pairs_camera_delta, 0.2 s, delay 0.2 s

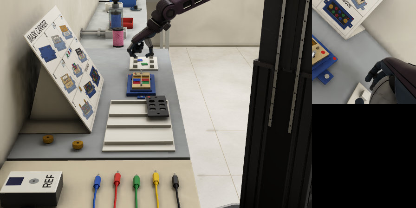R -56 -172 1639, 0 93 37, -100 4 -9, 20, tips 13 17 91, 14 63 91, 5 37 62, -8 33 55, -17 33 50. Base. Camera 522, 1 -92 -38

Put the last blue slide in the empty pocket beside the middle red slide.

position x=-9 y=-31 z=+95 rotation rx=+0.6 ry=-2.0 rz=-0.2 grip=-1 thumb thumb_x=+0 thumb_y=+0 thumb_z=+0 middle middle_x=+0 middle_y=+0 middle_z=+0 ring ring_x=+0 ring_y=+0 ring_z=+0 little little_x=+0 little_y=+0 little_z=+0 | base forward=+0 left=+0 turn_left=+0.0
